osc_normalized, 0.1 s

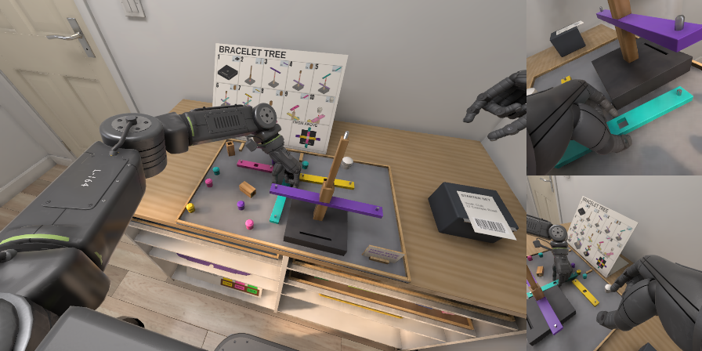R 493 -241 299, -21 45 -87, 91 43 0, 20, tips 13 16 105, 13 62 105, 5 36 62, -9 34 56, -18 33 50. L 513 60 21, -37 2 -93, 5 100 0, 18, tips 13 -17 105, 13 -61 105, 5 -36 62, -8 -34 56, -18 -33 50. Base. Camera 130 19 493, 65 17 -74, 26 -97 0

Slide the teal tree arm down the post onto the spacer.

[0.000, 0.000, 0.000, 0.000, 0.000, 0.000, 0.50, 0.000, 0.000, 0.000, 0.000, 0.000, 0.000, 0.000, 0.000, 0.000, 0.000, 0.000, 0.000, 0.000, 0.000, 0.000, 0.000, 0.000, 0.000, 0.000, 0.000, 0.000, 0.93, 0.001, -0.019, 0.000, 0.000, 0.015, -0.003, 0.000, 0.000, 0.000, 0.000, 0.000, 0.000, 0.000, 0.000, 0.000, 0.000, 0.000, 0.000]
